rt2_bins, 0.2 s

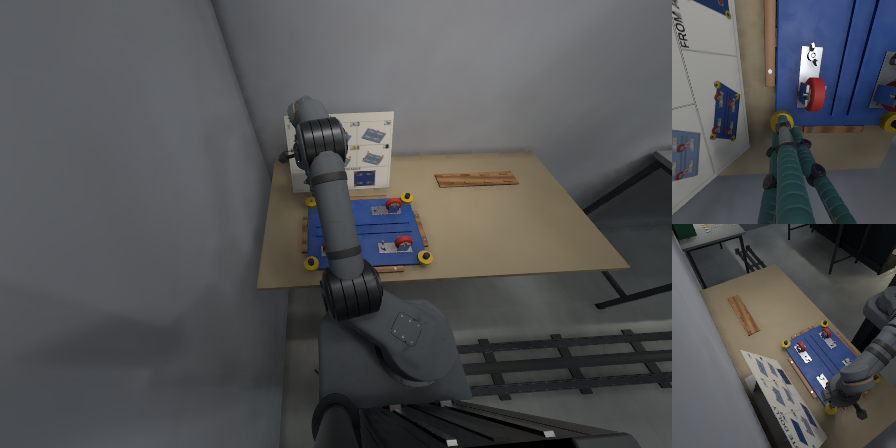R 603 206 99, -1 -2 -100, -71 -70 2, 19. Base. Camera 11 165 732, 56 -4 -83, -6 -100 0

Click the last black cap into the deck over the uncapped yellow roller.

0 130 132 123 128 128 128 255 128 128 128
